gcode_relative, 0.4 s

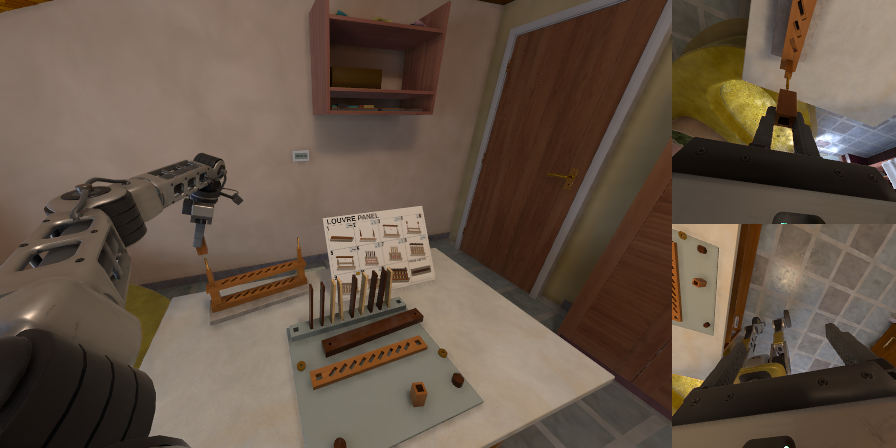R 320 -220 411, 0 0 -100, 0 -100 0, 110. L 297 709 276, -30 14 -94, -42 -91 0, 24. Base. Head 39 25. Camera 111 58 583, 70 57 -42, 63 -78 0

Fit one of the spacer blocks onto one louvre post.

T2 G91 G1 X-0.2 Y0.0 Z-19.4 A0.0 B0.0 C0.0 S18.2
